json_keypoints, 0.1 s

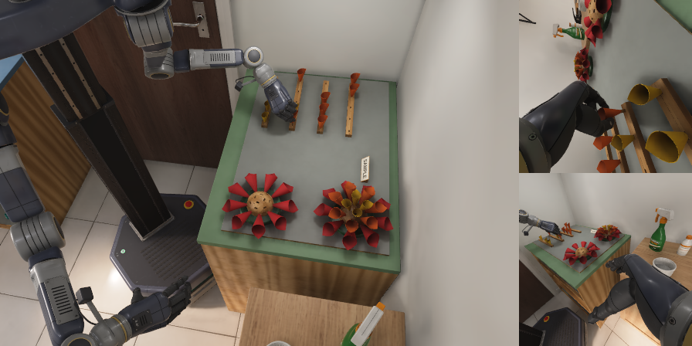R 500 -123 174, -55 42 -72, 52 85 10, 96, tips 15 -12 123, 21 106 124, 4 106 125, -13 107 122, -28 104 102. L 247 545 73, 35 52 -78, -82 58 2, 7, tips 15 -31 124, 15 -63 125, 6 -44 66, -10 -40 59, -21 -40 53. Base. Camera 899 -103 1066, -45 34 -83, 65 76 -5
{"right": {"points": [566.8, -173.3, 260.0, 470.1, -171.9, 168.3, 530.5, -73.5, 179.4], "thumb": [14.9, -12.0, 123.1], "index": [21.1, 105.6, 124.2], "middle": [4.0, 106.3, 125.3], "ring": [-12.5, 106.7, 121.6], "little": [-28.1, 104.3, 102.2]}, "left": {"points": [205.2, 482.1, 165.9, 236.0, 552.6, 72.8, 258.3, 536.8, 72.2], "thumb": [15.0, -30.7, 123.8], "index": [15.3, -62.7, 125.0], "middle": [6.2, -43.7, 66.3], "ring": [-9.6, -40.3, 58.7], "little": [-21.1, -39.7, 53.2]}, "base": [0.0, 0.0, 0.000]}

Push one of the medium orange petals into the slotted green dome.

{"right": {"points": [567.0, -173.5, 260.1, 470.3, -172.1, 168.4, 530.7, -73.6, 179.7]}, "left": {"points": [207.6, 478.6, 177.2, 241.5, 547.1, 84.2, 257.8, 535.5, 83.7], "thumb": [15.2, -38.8, 121.8], "index": [16.4, -54.9, 123.0], "middle": [6.2, -43.7, 63.7], "ring": [-9.6, -41.0, 57.2], "little": [-20.9, -40.2, 52.1]}}
